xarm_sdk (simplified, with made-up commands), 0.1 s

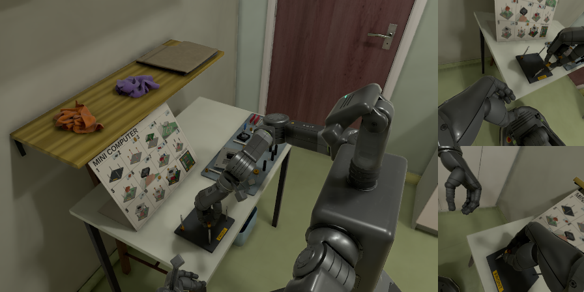R 395 87 126, -9 11 -99, 80 60 0, 2, tips 15 34 124, 16 57 126, 7 45 65, -10 42 58, -21 42 52. L 332 256 95, -42 -66 -62, -90 23 37, 20, tips 15 -29 124, 21 -64 125, 4 -64 125, -12 -65 122, -27 -67 109. Base. Camera 43 653 990, 37 -67 -64, -87 -49 0
right.set_servo_cartesian([395.4, 86.5, 126.2, -179.8, -7.9, 127.1])
right.set_gripper_position(14)
right.move_thumb(14.9, 34.1, 124.3)
right.move_index(15.8, 56.9, 126.0)
right.move_middle(6.8, 44.6, 64.9)
right.move_ring(-10.2, 41.7, 57.9)
right.move_little(-21.4, 41.6, 51.9)
left.set_servo_cartesian([332.2, 256.0, 95.0, 149.2, -43.3, -81.8])
left.set_gripper_position(174)
left.move_thumb(15.3, -29.3, 124.3)
left.move_index(20.9, -64.0, 125.1)
left.move_middle(4.1, -63.9, 125.5)
left.move_ring(-12.4, -64.8, 121.7)
left.move_little(-27.4, -66.9, 109.1)
base.move(0.0, 0.0, 0.0)

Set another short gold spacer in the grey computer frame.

right.set_servo_cartesian([395.0, 88.4, 115.4, -179.8, -7.9, 127.6])
right.set_gripper_position(5)
right.move_thumb(15.4, 41.6, 122.3)
right.move_index(16.9, 49.2, 123.7)
right.move_middle(6.8, 44.6, 64.8)
right.move_ring(-10.4, 41.9, 57.8)
right.move_little(-20.7, 40.9, 52.4)
left.set_servo_cartesian([332.2, 255.5, 95.2, 149.2, -43.3, -81.8])
left.set_gripper_position(173)
left.move_thumb(15.3, -29.5, 124.3)
left.move_index(20.9, -63.7, 125.6)
left.move_middle(4.1, -63.8, 125.5)
left.move_ring(-12.4, -65.3, 121.7)
left.move_little(-27.3, -66.7, 109.0)
base.move(0.1, -0.1, 0.0)
